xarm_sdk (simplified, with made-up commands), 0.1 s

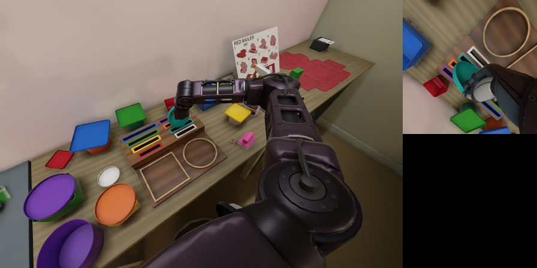R 569 -243 176, 92 2 -39, -39 -1 -92, 0, tips 13 34 104, 20 45 105, 6 45 105, -8 34 48, -18 34 43. Base. Head -36 53. Camera 111 -46 629, 48 -35 -80, -59 -81 0
arm.set_servo_cartesian([568.8, -242.6, 176.4, -113.1, 0.1, -89.0])
arm.set_gripper_position(0)
arm.move_thumb(12.9, 34.2, 104.2)
arm.move_index(19.8, 45.2, 105.2)
arm.move_middle(6.3, 44.6, 105.1)
arm.move_ring(-8.2, 34.1, 47.7)
arm.move_little(-18.2, 34.4, 43.3)
base.move(0.0, 0.0, 0.0)
head.move(-35.9, 53.2)

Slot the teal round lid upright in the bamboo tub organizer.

arm.set_servo_cartesian([575.1, -242.7, 169.7, -113.1, 0.2, -89.1])
arm.move_thumb(14.8, 48.4, 98.4)
arm.move_index(17.8, 37.7, 102.4)
arm.move_middle(4.5, 38.0, 101.9)
arm.move_ring(-8.3, 34.2, 47.4)
arm.move_little(-17.9, 34.4, 43.3)
base.move(-0.1, 0.0, 0.0)
